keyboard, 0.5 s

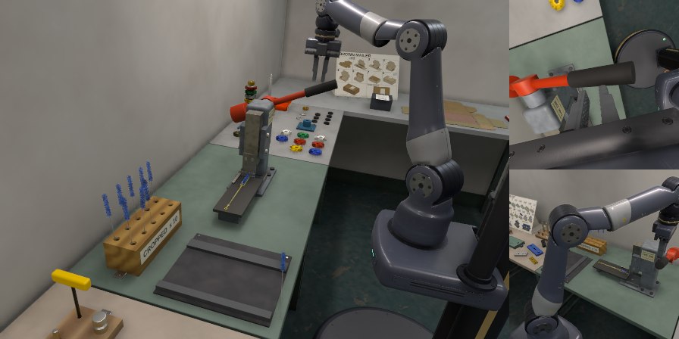R 236 282 1252, -1 100 0, 96 1 -29, 18. Base. Camera 660, 3 46 89, 100 -6 0

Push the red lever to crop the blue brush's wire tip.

> d30 f65 w3
